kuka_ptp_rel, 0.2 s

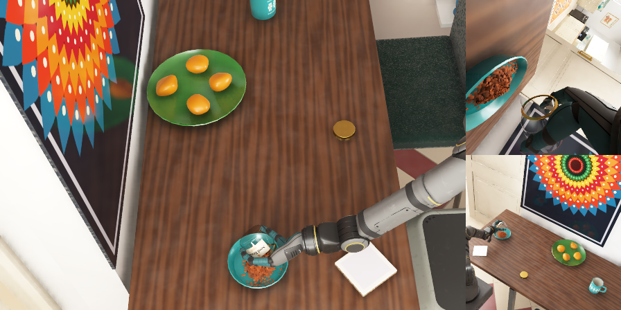R joints -49 75 -31 73 49 -36 -82, 682 214 103, 79 -56 -25, 58 81 4, 59, tips 13 -1 105, 18 70 105, 3 71 106. Torso joints 531. Camera 601 869 1390, 8 -57 -82, -100 -1 -10

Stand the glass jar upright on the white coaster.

PTP_REL {A1 1.69, A2 -7.13, A3 4.81, A4 7.23, A5 -3.04, A6 -1.16, A7 13.40}
GRIP(44.0)
